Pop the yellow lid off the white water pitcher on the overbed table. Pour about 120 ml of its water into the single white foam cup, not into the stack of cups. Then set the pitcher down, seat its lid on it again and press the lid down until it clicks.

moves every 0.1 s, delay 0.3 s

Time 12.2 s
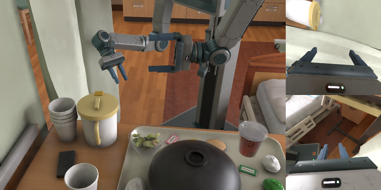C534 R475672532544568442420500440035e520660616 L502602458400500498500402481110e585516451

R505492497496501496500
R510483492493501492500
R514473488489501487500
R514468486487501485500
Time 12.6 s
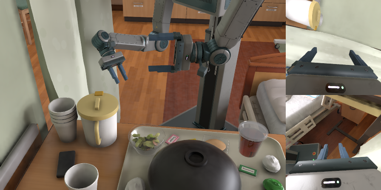C534 R475672532544568442420500440035e520660616 L502602458400501498500402481110e585516451

R513465486486502484500
R513463487486502483500
R511462489485502483500
R510461490485501483500
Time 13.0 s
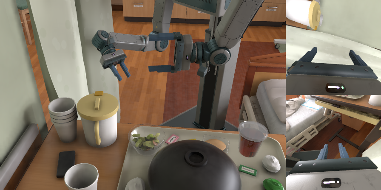C534 R479665528551556434420504441035e520660616 L502602458400500498500402481110e585516451

R507460492485501483500
R505459493486501483500
R503459495486502483500
R501459497486502484500
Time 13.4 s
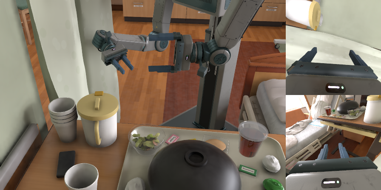C534 R483652523558532425420509441035e520660617 L502602458400500498500402481110e585516451

R499459499485502484500
R497459501485502483500
R495459502485502483500
R493460503486501483500
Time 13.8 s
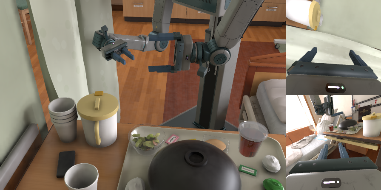C534 R484638521561507421421515441035e520660617 L502602458400501498500402481110e585516451

R493463504487501485500
R493468505488501487500
R495479504492501492500
hold
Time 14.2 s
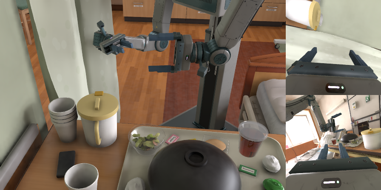C534 R482624521558481421423519439035e520660617 L502602458400500498500402481110e585516451

R499496502
hold
hold
R503508500503500503500 L505495493501496499500
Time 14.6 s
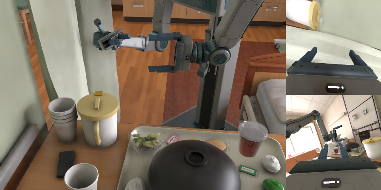C534 R480616522554466423425522438035e520660616 L502602458400500498500402481110e585516451

R505517499506499507500 L511491484503491499500
R508528498510499512500 L518487475505486499500
R509534498512499515500 L524485471507483499500
R508538499514499517500 L527485470508482499500
R506540500515498517500 L528486472510482499500
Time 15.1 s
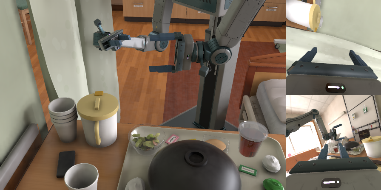C534 R481619522555470422424521438035e520660617 L503601456400501494500402480110e589516450

R503541502515498517500 L528488476511483499500
R500541504515498517500 L528489479513483500500
R498541506514499517500 L528490484514485501500
R497540507514499517500 L527491488515486503500
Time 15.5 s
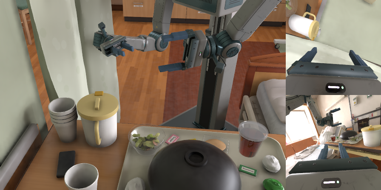C534 R484631521560494420422517440035e520660617 L511597445404504474504404471110e607515449

R495539509515499517500 L526492492516487504500
R493538511515498517500 L524493495517488505500
R490538513515498517500 L522493498517490506500
R488537514514498517500 L519493501517491507500
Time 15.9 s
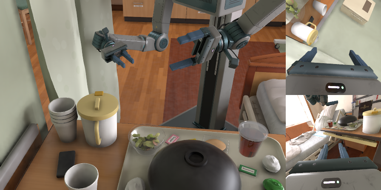C534 R483646522560520422420511441035e520660617 L521594438410510457511410457110e628519449

R486536516514498517500 L517492503517492508500
R485533516514499517500 L515492505517492509500
R486529516513499515500 L513491505516493511500
R488523514511499513500 L510491505516493511500e537575514
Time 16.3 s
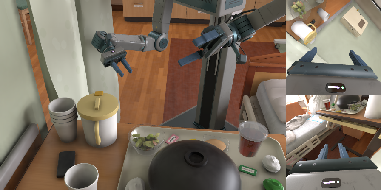C534 R480660526555545430420506441035e520660617 L528592436416514448523422442110e647531451

R492514510507499508500 L507491504516494512500e524560510
R496506505 L505492503515494512500e515554508
L505494500514492512500e510556510
L504497497515491512500e506576513
